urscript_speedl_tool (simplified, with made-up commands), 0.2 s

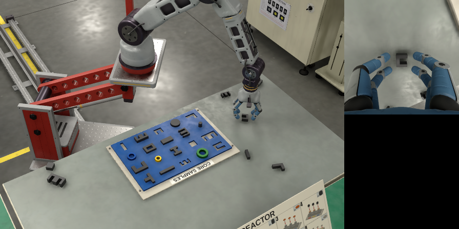R 342 1412 1484, 0 100 0, -99 0 11, 49, tips 18 -32 147, 18 33 147, -18 31 147, -18 -31 147. Base. Camera 1443, 1 69 72, 100 -1 0

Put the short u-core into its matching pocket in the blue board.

speedl(in_tool([0.000, 0.000, 0.042, 0.00, 0.00, 0.00]), a=5)
rq_move(197)
set_thumb([0.000, 0.036, 0.000])
set_index([0.000, -0.033, 0.000])
set_middle([0.000, -0.035, 0.000])
set_ring([0.000, 0.035, 0.000])
set_base([0.000, 0.000, 0.00])
